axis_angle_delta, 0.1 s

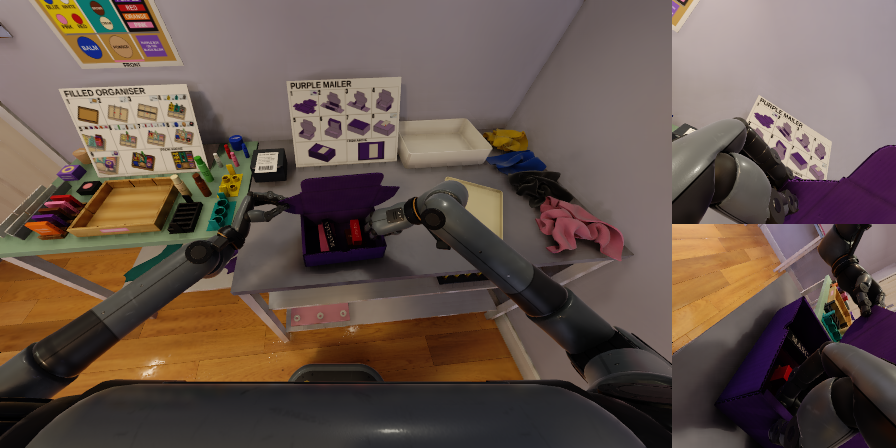R 491 -124 60, 34 3 -94, -7 100 0, 3, tips 14 34 123, 24 52 123, 6 54 123, -13 56 120. L 520 137 160, 37 -91 -19, -90 -30 -32, 0, tips 16 -38 123, 24 -51 125, 6 -51 124, -13 -52 121. Base. Head 0 53. Camera 123 1 591, 61 0 -79, 0 -100 0

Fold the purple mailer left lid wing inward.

right position: 0.0 0.0 -0.6; rotation: 0.15 0.98 0.15 0.6; gripper: 0.0; thumb: 0.5 3.7 -1.8; index: -0.2 -1.9 -1.1; middle: 0.0 -1.5 -0.9; ring: 0.0 -0.4 -0.1
left position: 0.5 -0.3 -0.4; rotation: -0.35 0.21 0.91 9.4; thumb: 0.7 -3.7 -2.1; index: -0.2 2.3 -1.3; middle: 0.0 1.1 -0.7; ring: 0.1 0.5 -0.2
base: 0.0 0.0 0.0
